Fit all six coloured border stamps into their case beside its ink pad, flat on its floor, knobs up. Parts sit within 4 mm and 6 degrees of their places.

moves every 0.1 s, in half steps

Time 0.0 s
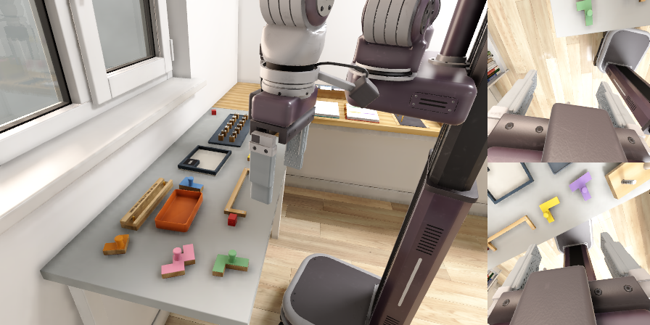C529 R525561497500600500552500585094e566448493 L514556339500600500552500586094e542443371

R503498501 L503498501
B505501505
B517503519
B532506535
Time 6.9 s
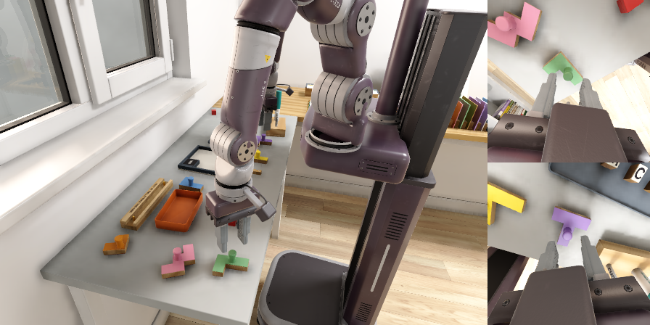C529 R523609516500600500467500595037e539485511 L497612362500600500586500551038e516488377

L503546498
L503544501
L501532502
L501518502
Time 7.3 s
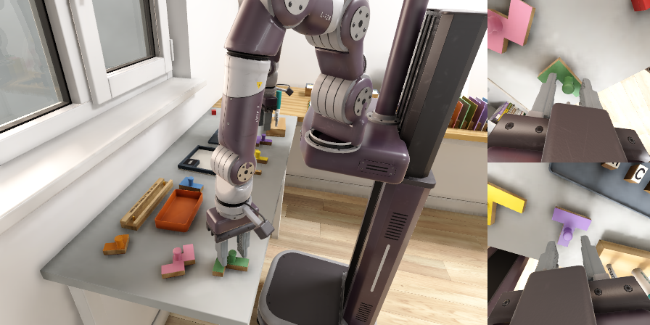C529 R523609516500600500467500595037e539485511 L497621362500600500586500551038e511496373

hold
hold
L503498501
hold
L503498501500500500462
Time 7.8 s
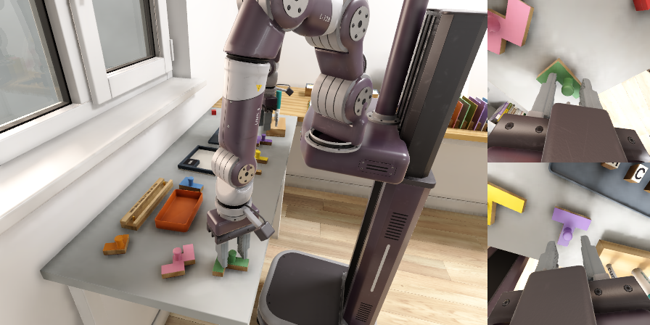C529 R523609516500600500467500595037e539485511 L497622362500600500586500551038e510497373

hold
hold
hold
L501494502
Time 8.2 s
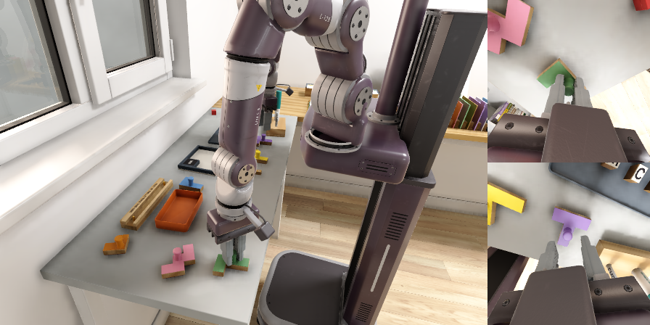C529 R523609516500600500467500595037e539485511 L497622362500600500586500551016e510497373

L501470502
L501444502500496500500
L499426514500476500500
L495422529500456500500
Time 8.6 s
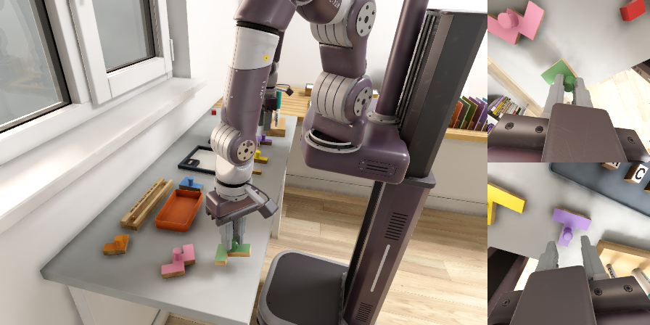C529 R523609516500600500467500595037e539485511 L497609364500600499579501561018e515488378

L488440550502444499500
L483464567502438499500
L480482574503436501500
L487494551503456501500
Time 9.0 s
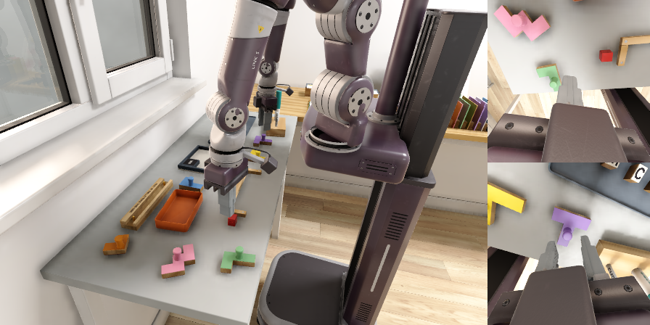C529 R523609517500600500467500595037e539485511 L493602378500600499545501589000e518481390

hold
L502500503
hold
L502498499500500500538
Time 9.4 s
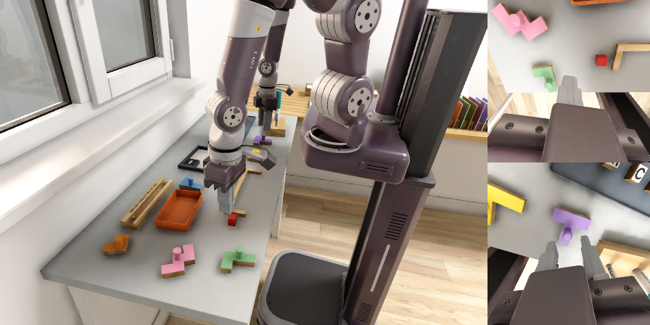C529 R523609516500600500467500595037e539485511 L493602379500600500542500591000e518481391

hold
hold
hold
L503500498500502500500
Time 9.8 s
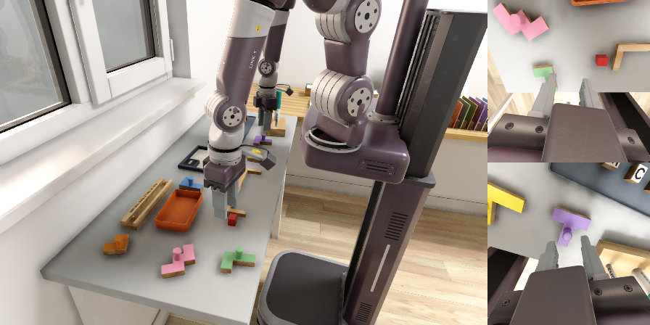C529 R523609516500600500467500595037e539485511 L493602378500600500542500591038e518481391

L513504483500512500500
L521508469500524500500
L524512462500536500500
L525516461498546501500
